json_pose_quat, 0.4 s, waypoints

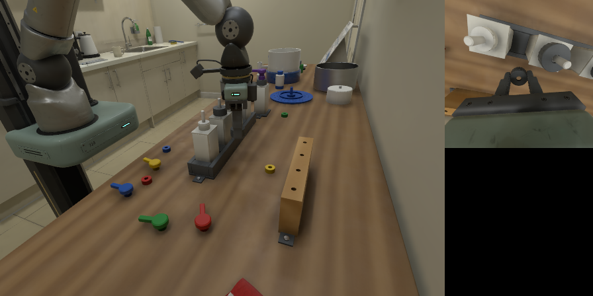R 558 70 87, 0 0 -100, -29 96 0, 35. Base. Camera 730 -422 330, -35 80 -49, 93 37 -7
{"arm": {"position": [0.558, 0.070, 0.087], "rotation": [0.001, -0.149, 0.989, 0.001], "gripper": 0.035}, "base": [0.000, 0.000, 0.000]}

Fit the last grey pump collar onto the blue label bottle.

{"arm": {"position": [0.540, 0.053, 0.163], "rotation": [0.002, -0.378, 0.926, 0.001], "gripper": 0.031}}
